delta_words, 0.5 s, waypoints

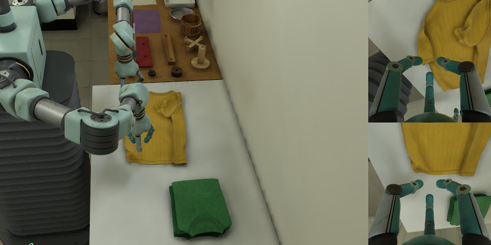R -92 1075 955, 6 100 5, 90 -3 -44, 33, tips 0 -24 147, 21 12 147, -21 12 147. L -157 1065 1239, 7 100 1, 97 -7 23, 35, tips 0 25 147, 22 -13 147, -22 -13 147. Base. Camera 1995, 5 71 70, 100 -6 0

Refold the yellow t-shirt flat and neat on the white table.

R left 44 down 48 away 11 tipaway 1 ccw 20 tipright 2 open 15t500492500i507504500m494504500 L left 14 down 58 near 20 ccw 1 tipleft 3 open 1i501500500m500500500 B500500500
